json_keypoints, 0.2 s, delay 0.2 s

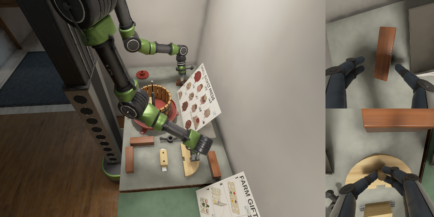R 441 -337 50, 1 -10 -100, 5 -99 10, 7, tips 0 -11 144, 12 13 146, -12 13 146. L 484 288 75, 22 23 -95, -19 -94 -27, 68, tips 0 43 145, 12 -42 147, -12 -42 147. Base. Camera 235 -713 950, 6 63 -78, 100 -8 1
{"right": {"points": [439.4, -325.1, 169.6, 440.3, -323.4, 48.8, 441.6, -350.4, 51.5], "thumb": [0.0, -11.3, 143.7], "index": [11.5, 12.8, 145.8], "middle": [-11.5, 13.2, 145.9]}, "left": {"points": [457.3, 261.1, 188.3, 475.9, 246.9, 62.8, 492.2, 329.7, 86.4], "thumb": [0.0, 42.9, 145.4], "index": [11.5, -41.8, 146.7], "middle": [-11.5, -41.9, 146.5]}, "base": [0.0, 0.0, 0.000]}

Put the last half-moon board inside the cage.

{"right": {"points": [441.1, -323.5, 186.2, 441.3, -326.6, 65.8, 442.3, -346.5, 68.0], "thumb": [0.0, 8.7, 133.2], "index": [11.5, -4.0, 138.7], "middle": [-11.5, -4.5, 138.0]}, "left": {"points": [457.1, 261.1, 188.4, 475.7, 246.7, 62.7, 492.1, 330.0, 86.5], "thumb": [0.0, 42.6, 145.4], "index": [11.5, -41.5, 146.5], "middle": [-11.5, -41.3, 146.3]}, "base": [0.2, -0.1, 0.000]}
